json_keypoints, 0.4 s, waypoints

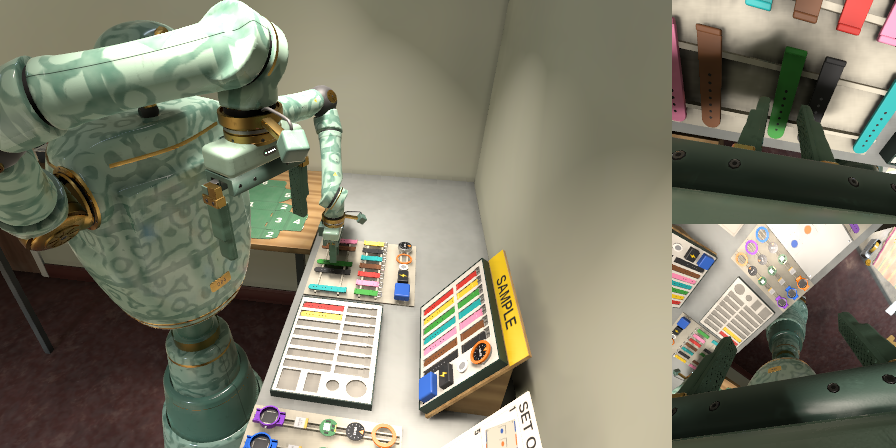R 463 -158 583, 3 0 -100, -10 -99 0, 110. L 173 422 47, 0 0 -100, 40 -92 0, 31. Base. Camera 790 -491 885, -46 70 -55, 83 55 -1
{"right": {"points": [459.3, -157.8, 702.8, 469.9, -93.0, 583.2, 456.3, -222.3, 582.6]}, "left": {"points": [172.9, 422.3, 167.5, 183.4, 399.1, 47.5, 163.0, 445.6, 47.5]}, "base": [0.0, 0.0, 0.000]}

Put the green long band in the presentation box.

{"left": {"points": [173.9, 423.0, 149.6, 184.5, 399.7, 29.6, 164.1, 446.3, 29.5]}}
